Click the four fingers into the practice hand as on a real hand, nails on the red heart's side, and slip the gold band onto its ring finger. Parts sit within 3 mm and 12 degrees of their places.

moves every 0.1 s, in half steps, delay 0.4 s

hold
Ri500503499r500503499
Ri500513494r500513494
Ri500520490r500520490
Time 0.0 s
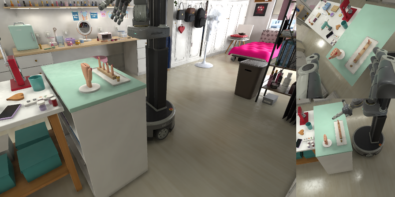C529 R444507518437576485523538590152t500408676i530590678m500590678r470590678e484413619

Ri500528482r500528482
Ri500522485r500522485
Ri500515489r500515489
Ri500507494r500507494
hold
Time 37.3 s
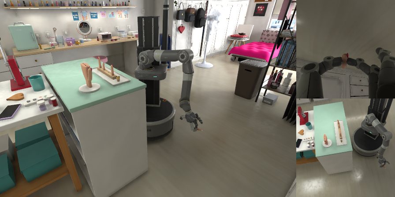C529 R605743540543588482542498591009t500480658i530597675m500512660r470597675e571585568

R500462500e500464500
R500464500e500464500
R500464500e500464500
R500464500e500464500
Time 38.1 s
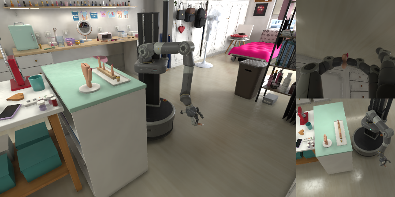C529 R605727540543588482542498591009t500480658i530597675m500512660r470597675e571569568

R500464500e500464500
R500462500e500462500
R500462500e500464500
R500464500e500466500
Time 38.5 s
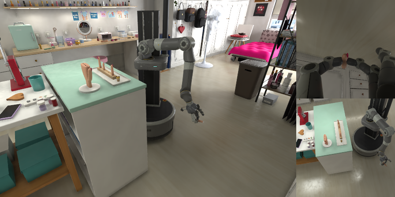C529 R605719540543588482542498591009t500480658i530597675m500512660r470597675e571561568

R500466500e500468500
R500468500e500468500
R500468500e500468500
R500468500e500468500
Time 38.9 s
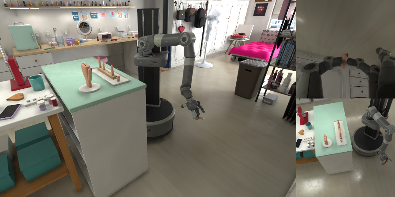C529 R605711540543588482542498591009t500480658i530597675m500512660r470597675e571553568

R500468500e500468500
R498468501e500468500
R498468501e500470500
R500472500e502474499
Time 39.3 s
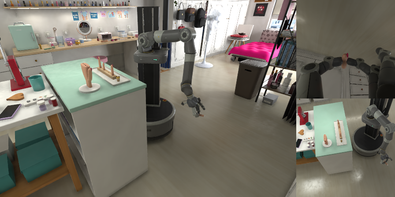C529 R605704540543588482542498591009t500480658i530597675m500512660r470597675e572546568

R500480500e502480499
R500486500e502488499
R500492500e499490498
Re500496500
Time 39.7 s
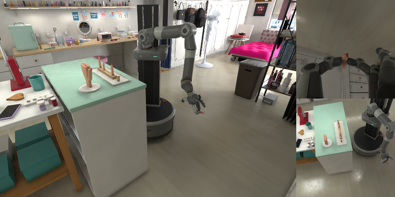C529 R605697540543588482542498591009t500480658i530597675m500512660r470597675e572539568

hold
hold
hold
R491478504503500500500
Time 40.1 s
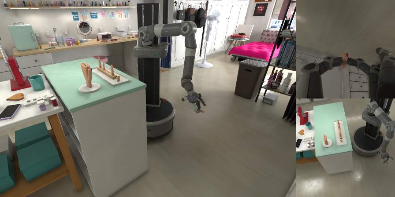C529 R605695540543588483542498591009t500480658i530597675m500512660r470597675e572536567

R481456508507500503500
R470434509511500505500t500503499m500494496r500501500
R462418512515498504500t500504498i500499501m500493495r500499500
R456408511517494503500m500492495r500499501
R454408508518494502500t500505498i500498501m500491495r500498501e394412450
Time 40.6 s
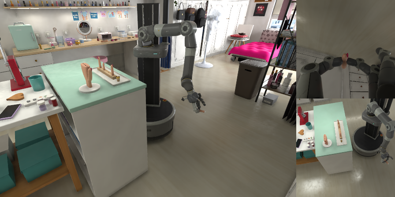C529 R604693541543589483542497591009t500480658i530597675m500512660r470597675e571534567

R459420504517494500500t500506497m500489494e401428460
R465434502514492500500t500507497m500488493e408444467
R468440503514492500500e398456462
R468448500512494499500r500499500e395468461
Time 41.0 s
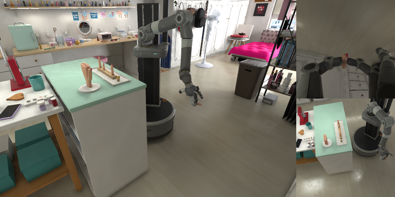C529 R596676543541591492540490591009t500480658i530597675m500512660r470596675e557515559

R473456497509496499500e426472481
R477460499509496499500e474468511
R477460502509494499500e509462533
R468446503512492499500e524454549
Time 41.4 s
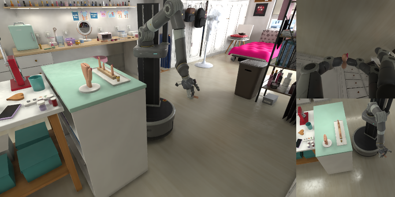C529 R588660545540591504536480591008t500480658i530595676m500512660r470595676e538501552

R458426500514490500500e512444555
R450414498517490500500e491444550
R446412496517488500500
R447410493516488501500
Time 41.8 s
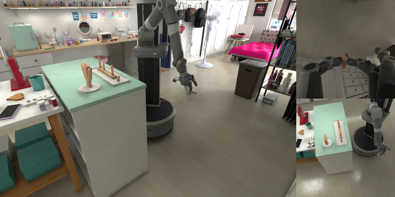C529 R582650544541591511532474591008t500480658i530595676m500512660r470594676e529493554

R447412493517488503500e485460542
R447412493515488504500e492466540
R448412492515488504500
R447412491513488505500
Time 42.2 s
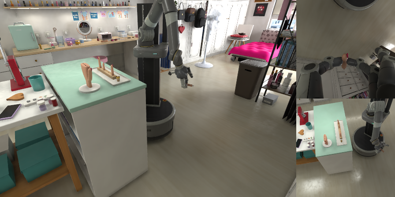C529 R572632544540588524525464590008t500480658i530595676m500512660r470594676e528481565

R446414489512490506500
R446412489511492509500
R447412491511492509500
R448412488510492510500
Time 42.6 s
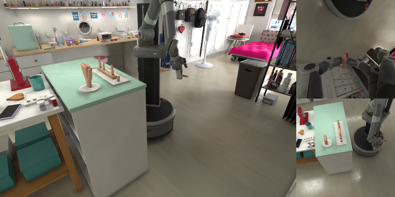C529 R560613543536586536519456588008t500480658i530595676m500512660r470594676e523472574

R448412488508494511500
R448414488509494513500
R445416487509494516500
R442418487508496519500
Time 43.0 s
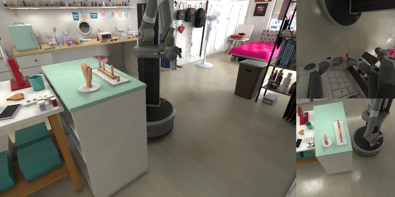C529 R547593541528585544517450585008t500480658i530595676m500512660r470594676e516466581

R436422486509498520500
R431430485509500523500
R424438482507502527500
R418450484506504530500
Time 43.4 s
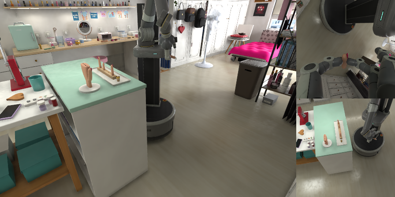C529 R534574539517585549519448583008t500480658i530595676m500512660r470594676e511462587

R412464483509504533500
R414478482507506534500
R416490481505508535500
R414500485505508535500
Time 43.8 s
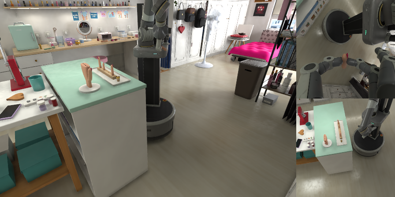C529 R518558536502585553529449581008t500480658i530595676m500512660r470594676e509460590

R412504483505508535500
R412506486507510534500
R410508487505512535500
R408510487504512534500
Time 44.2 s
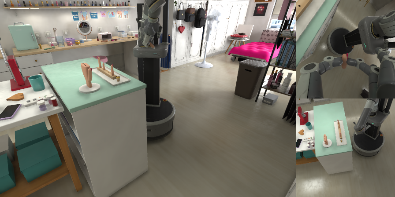C529 R498552532484581557546455577008t500480658i530595676m500512660r470594676e509462586

R409510488506512533500
R404510489506512533500
R401512491506512533500
R398512494507512531500
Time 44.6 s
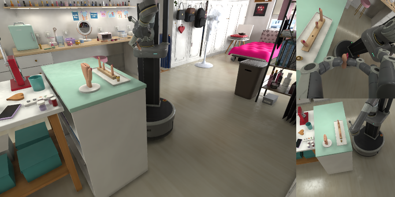C529 R478553529469572562563467570008t500480658i530595676m500512660r470594676e510466577

R396512495508512529500e506554439
R399512495508510526500e508560438
R403512497507508524500e496560442
R420516500505504518500e494552453
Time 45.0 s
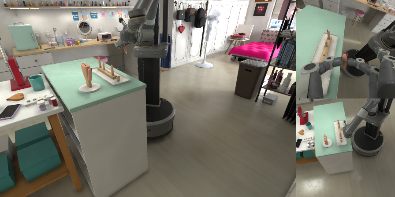C529 R456555527460561569577482561008t500480658i530595676m500512660r470594676e510474566

R450522501504502509500e503542466
R478518501e506526481
R496510498
R500502500500498500500i500499500m500490495
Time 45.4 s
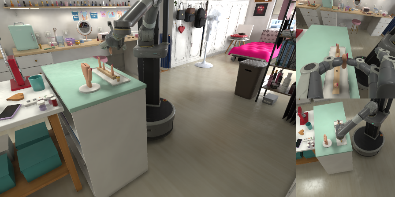C529 R433557526455547576585495553008t500480658i530595676m500512660r470594676e510486553

Rt500505498m500493497
Rt500504498i500501500m500494497r500501500
R504512499m500494497r500502499e514510495
R512526499500498503500i500502499e538528488
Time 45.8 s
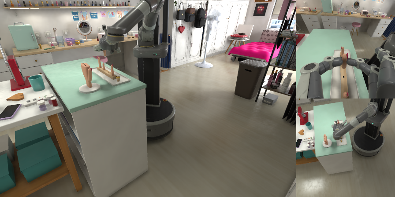C529 R426560526454544578586497552008t500480658i530595676m500512660r470594676e510493548

R512546499500496503500i500502499r500502499e549548480
R507564500i500501499r500501500e547564472
R502572499e538572471
R500574500t500505498i500499501m500492496r500499501e530570474
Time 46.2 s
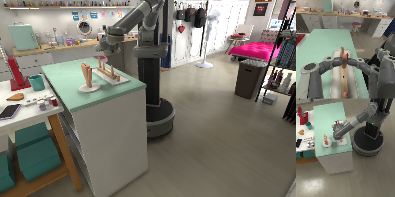C529 R427561526454544577585497552009t500480658i530596676m500512660r470595676e512494547

R500564500m500491495r500498501e522560480
R500546500t500506497i500498501m500490495e515544487
R502528499t500507497m500489494e510524493
Rt500506497m500490495r500499500
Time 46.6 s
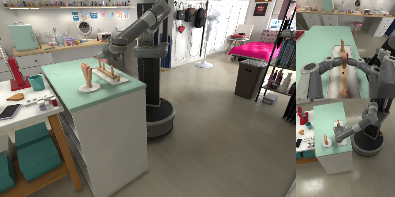C529 R428574526453543577585498553009t500480658i530597675m500512660r470597675e521507542

Rt500504498i500499500m500494497r500498501
Ri500501500r500501500
Ri500502499r500502499
R498502501500498500500i500503499
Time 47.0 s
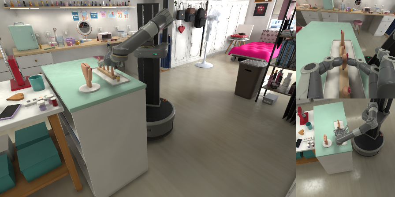C529 R428585526452543577585498553008t500480658i530595676m500512660r470596676e525518538

R497504502500494500500
R497506502502494499500e514510502
R498508501e514520500
R498510501e512524496
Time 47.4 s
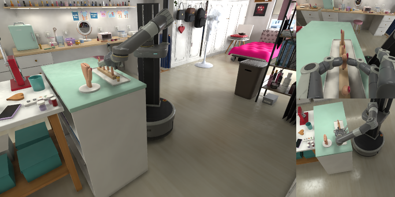C529 R428585526452543577584498554008t500480658i530595676m500512660r470596676e525518538

R500512500e510520498
R500512500e510520498
R500512500e512520499
Re507514500
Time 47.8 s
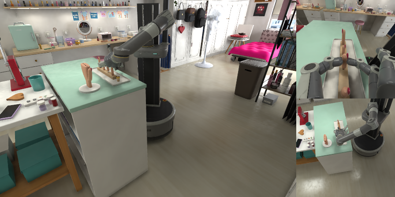C529 R428587526450543575583498556008t500480658i530597675m500512660r470597675e528520538

R500502500
hold
hold
Rt500503498r500501500
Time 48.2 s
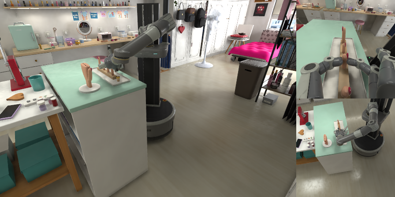C529 R428590526450543575583498556008t500480658i530597675m500512660r470597675e530525538

Rt500502499m500497498
Rt500499500m500501500r500499500
Rt500498500m500502500r500499500
Rt500497500m500503500
Rt500496500m500504500
Rt500492500i500509495m500510500r500510495
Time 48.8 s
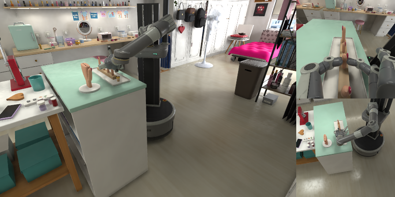C529 R428590526450543575583498556009t500480658i530597675m500513660r470598675e530525537

Rt500487500i500517490m500515500r500516491
Rt500491500i500516490r500516490
Ri500516489r500516489
Ri500512491r500512491
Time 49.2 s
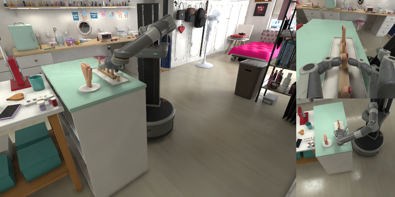C529 R428590526450543575583498556016t500477658i530598675m500517660r470597675e530525537

Ri500509493
Ri500505496r500506495
hold
Ri500502499r500503498
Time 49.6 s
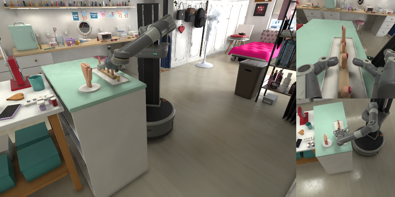C529 R428590526450543575583498556039t500467658i530617663m500530660r470616663e530525537

hold
R500490500e507502503
R500472500e515506504
R500452500i500501499e519506506
R498434501e523508508
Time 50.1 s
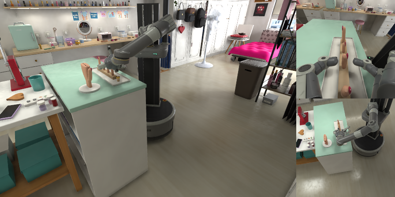C529 R428590526450543575583498556040t500467658i530624657m500531660r470624657e530525537

R498434501e519512506
R500448500e513506505
R500470500i500502498
R500488500
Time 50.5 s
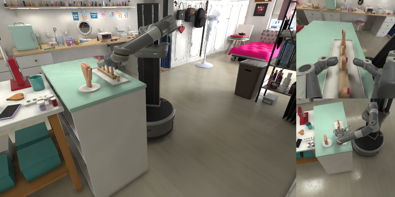C529 R428584526450543575583498556040t500467658i530624658m500531660r470625657e532526538

hold
hold
hold
Rt500497503m500503503
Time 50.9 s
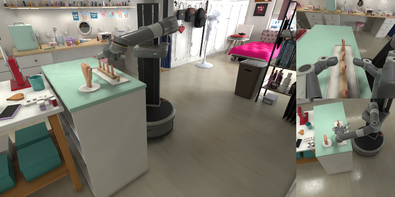C529 R428572526450543575582498556040t500467658i530623658m500531660r470624657e535527539

Rt500485513m500517513
Rt500464520m500539519
Rt500454516m500549514
Rt500458507m500541505
Rt500472499m500524499
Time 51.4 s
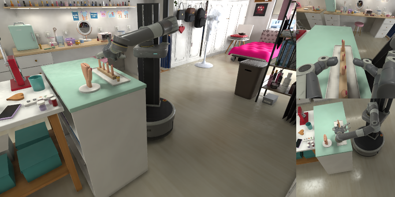C529 R428572526450543575583498556041t500466659i530623659m500531661r470624657e535527539

Rt500485497
hold
Rt500498499i500502498m500499500
R496492505497500500500t500507500m500490500
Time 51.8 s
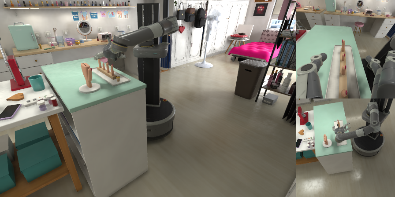C529 R428572526450543575583498556135t500423679i530623659m500581680r470624657e535527539

R491478511496500498500t500511500m500488500
R476476532491500494500t500511499m500490499
R457482554484498487500t500509499m500490499
R444484571480498485500t500507499m500490499
